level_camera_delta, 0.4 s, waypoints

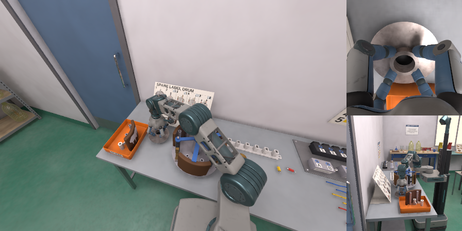R -101 694 528, 0 100 0, -85 0 -52, 48, tips 0 -34 156, 34 0 156, 0 33 156, -33 0 156. Base. Camera 740, 0 71 70, 100 0 0

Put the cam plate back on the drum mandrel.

R505407497501500501485t500516493i473500488m500474488r526500488 B500500500
